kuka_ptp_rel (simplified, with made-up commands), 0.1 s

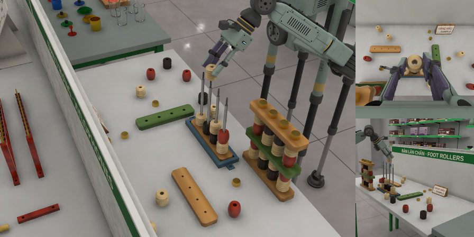R joints -80 96 51 117 -94 -86 150, 703 113 303, 63 -13 -77, -20 -98 0, 37. Torso joints 618. Base. Camera 1456 934 1021, -46 -61 -64, -80 60 0

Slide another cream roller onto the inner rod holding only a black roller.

PTP_REL {A1 -0.25, A2 -0.20, A3 0.39, A4 0.40, A5 0.20, A6 0.37, A7 -0.06}
GRIP(0.0)
